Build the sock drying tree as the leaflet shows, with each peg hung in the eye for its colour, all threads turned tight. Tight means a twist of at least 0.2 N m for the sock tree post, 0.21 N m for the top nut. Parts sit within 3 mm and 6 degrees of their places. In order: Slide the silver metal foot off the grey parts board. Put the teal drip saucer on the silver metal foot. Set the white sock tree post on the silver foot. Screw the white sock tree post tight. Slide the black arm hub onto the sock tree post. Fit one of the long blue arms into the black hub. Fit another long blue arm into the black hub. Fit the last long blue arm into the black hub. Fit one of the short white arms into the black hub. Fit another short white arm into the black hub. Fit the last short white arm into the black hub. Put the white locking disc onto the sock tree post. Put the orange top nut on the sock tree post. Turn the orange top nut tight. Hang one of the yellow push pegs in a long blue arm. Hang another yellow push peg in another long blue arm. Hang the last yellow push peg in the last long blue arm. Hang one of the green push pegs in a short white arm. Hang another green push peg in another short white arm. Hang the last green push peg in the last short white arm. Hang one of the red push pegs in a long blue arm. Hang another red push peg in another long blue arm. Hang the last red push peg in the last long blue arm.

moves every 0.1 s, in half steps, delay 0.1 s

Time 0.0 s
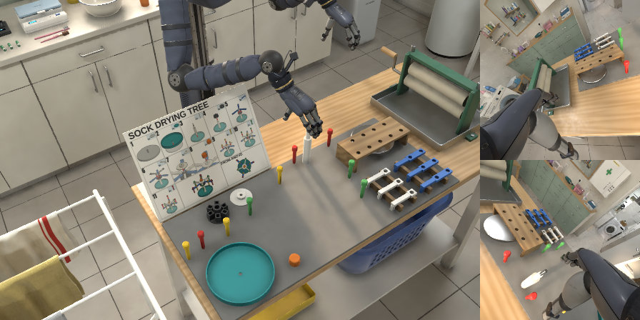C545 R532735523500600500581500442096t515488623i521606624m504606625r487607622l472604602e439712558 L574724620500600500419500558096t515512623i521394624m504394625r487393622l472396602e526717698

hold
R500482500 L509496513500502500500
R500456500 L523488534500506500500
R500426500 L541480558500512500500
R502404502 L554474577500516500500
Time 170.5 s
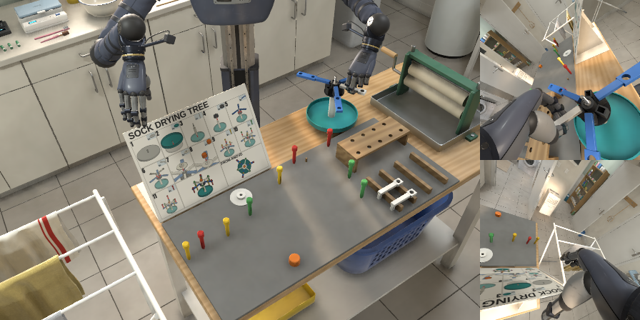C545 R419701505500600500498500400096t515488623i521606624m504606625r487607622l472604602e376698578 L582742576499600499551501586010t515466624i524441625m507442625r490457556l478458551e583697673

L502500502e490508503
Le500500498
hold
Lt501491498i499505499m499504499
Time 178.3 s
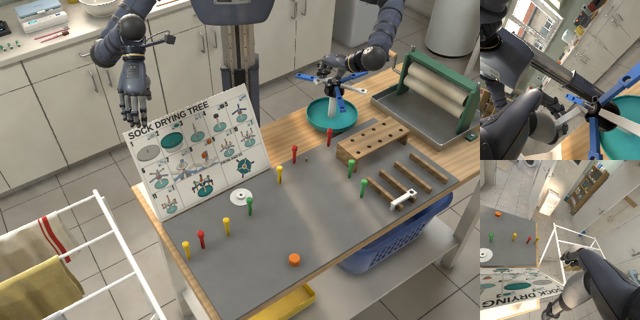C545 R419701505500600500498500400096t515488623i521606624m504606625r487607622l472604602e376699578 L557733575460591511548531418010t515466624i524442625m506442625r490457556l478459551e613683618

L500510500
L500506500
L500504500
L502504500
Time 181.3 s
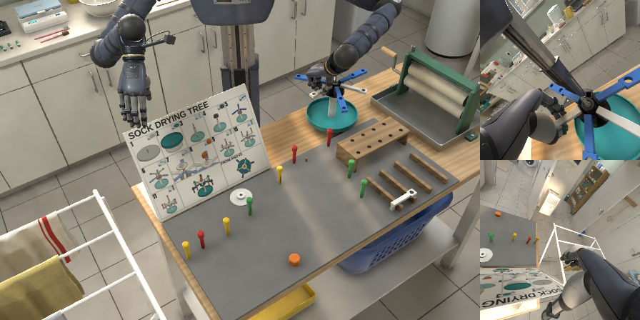C545 R419701505500600500498500400096t515488623i521606624m504606625r487607622l472604602e376699578 L555743574500600502565501424010t514467624i523442626m506442625r490457556l478459551e612687616

L526500476498438500500
L532500479498432500500
L534500481500432500500e525428540
L533500485500436500500e510464553
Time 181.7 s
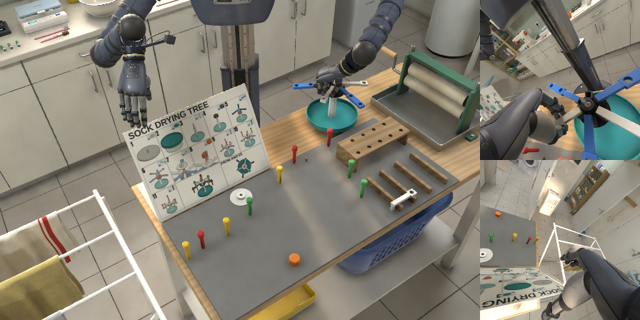C545 R419701505500600500498500400096t515488623i521606624m504606625r487607622l472604602e376699578 L561743570500600502593501463010t514467624i523442626m506442625r490457556l478459551e617674623

L531500491498442500500e494502568
L532500497498440500500
L538500499500436500500
L540500503500432500500
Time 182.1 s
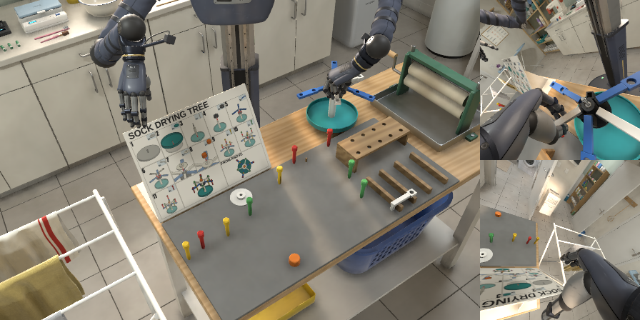C545 R419701505500600500498500400096t515488623i521606624m504606625r487607622l472604602e376698579 L569743568498600501600502508010t514467624i523442626m506442625r490457556l478459551e614677639

L539500509500432498500e452546596
L537500515500432498500e435556597
L535500517500430498500e420564591
L532500521500432498500e419552581
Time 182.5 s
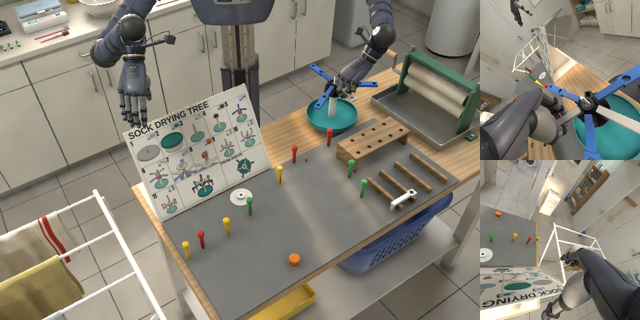C545 R419701505500600500498500400096t515488623i521606624m504606625r487607622l472604602e376698578 L577743571498600501582501557010t514467624i523442626m506442625r490457556l478459551e601688660

L528500524500434498500e409552573
L522500524500442500500e417540559
L514500519500456500500e440522543
L509500515500472498500
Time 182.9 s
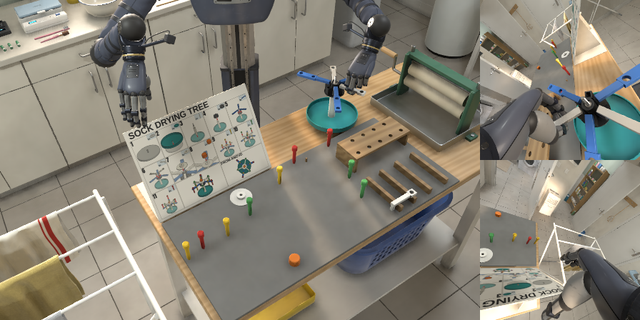C545 R419701505500600500498500400096t515488623i521606624m504606625r487607622l472604602e376698579 L582743576498600500552501586010t514467624i523442626m506442625r490457556l478459551e584696672

L503500506500488498500
hold
hold
hold
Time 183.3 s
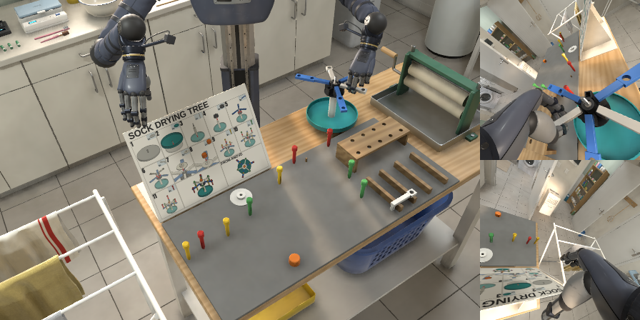C545 R419701505500600500498500400096t515488623i521606624m504606625r487607622l472604602e376698579 L582743577499600500547501588010t514467624i523442626m506442625r490457556l478459551e582696674

Li499507497m500504499
hold
hold
hold
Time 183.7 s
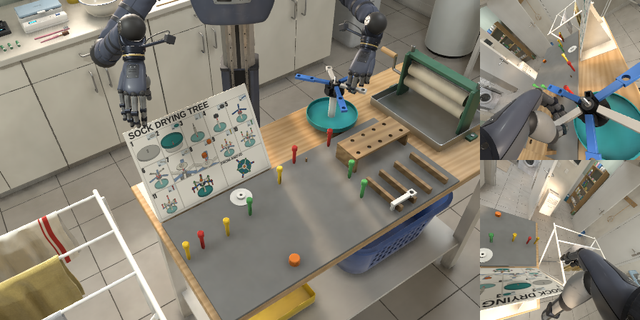C545 R419701505500600500498500400096t515488623i521606624m504606625r487607622l472604602e376698579 L582743577499600500547501588010t514467624i523443625m506442625r490457556l478459551e582696674

hold
L500498500t501494499i499504499m500502499
Lt500499500i500501500m500501500
Lt500501500i500499500m500499500
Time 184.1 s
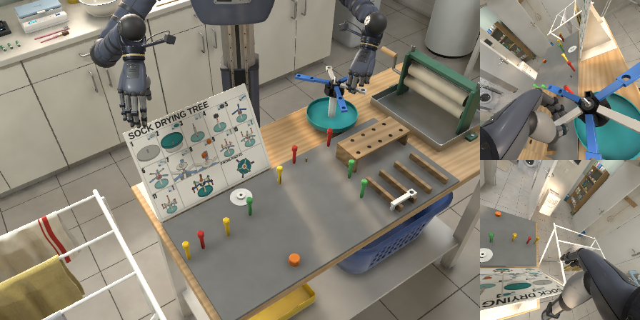C545 R419701505500600500498500400096t515488623i521606624m504606625r487607622l472604602e376698579 L582742576499600500547501588011t514468624i523442625m507441625r490457556l478459551e583696674

Lt500502500i500497500m500497500
Lt500503500i500496500m500496500
L500496500t500507500i500491500m500491500r500501502l500501501
L500476496500498500500t501515500i500484500m500484500r500502504l500501503e494510496
